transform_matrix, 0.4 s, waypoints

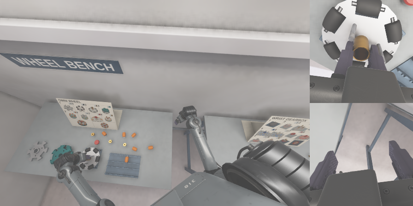R 300 -330 982, 0 0 -100, -3 -100 0, 94. L 420 442 931, 0 0 -100, -8 -100 0, 29. Base. Camera 212 -30 1809, 36 -21 -91, -50 -87 0
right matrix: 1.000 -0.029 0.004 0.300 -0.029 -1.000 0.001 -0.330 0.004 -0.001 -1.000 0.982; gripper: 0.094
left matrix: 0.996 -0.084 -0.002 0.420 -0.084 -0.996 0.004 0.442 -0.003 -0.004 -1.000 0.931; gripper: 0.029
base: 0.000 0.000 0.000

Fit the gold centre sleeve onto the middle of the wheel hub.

left matrix: 0.997 -0.083 -0.002 0.421 -0.083 -0.997 0.004 0.443 -0.003 -0.004 -1.000 0.929; gripper: 0.044
